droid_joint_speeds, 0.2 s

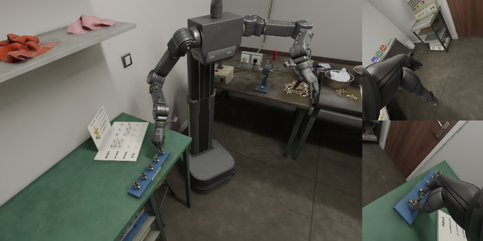R joints -33 27 26 110 15 -56 35, 309 -489 85, 0 0 -100, 76 -65 0, 9, tips 12 24 105, 13 55 106, 6 36 62, -8 34 55, -18 32 50. L joints 80 61 -87 118 50 -69 64, 524 221 316, 0 0 -100, -100 0 0, 81, tips 13 10 103, 18 -89 104, 3 -90 105, -11 -90 102, -24 -88 86. Torso joints 930. Base. Camera 1047 -675 880, -71 30 -64, 44 90 -6

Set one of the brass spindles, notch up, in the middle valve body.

[0.00, 0.00, 0.00, 0.00, 0.00, 0.00, 0.00, 0.95, 0.000, 0.023, 0.000, 0.002, -0.021, 0.000, 0.000, 0.000, 0.000, 0.000, 0.000, 0.000, 0.000, 0.000, 0.000, 0.00, 0.00, 0.00, 0.00, 0.00, 0.00, 0.00, 0.00, 0.000, 0.000, 0.000, 0.000, 0.000, 0.000, 0.000, 0.000, 0.000, 0.000, 0.000, 0.000, 0.000, 0.000, 0.000, 0.000, 0.000, 0.000, 0.00]
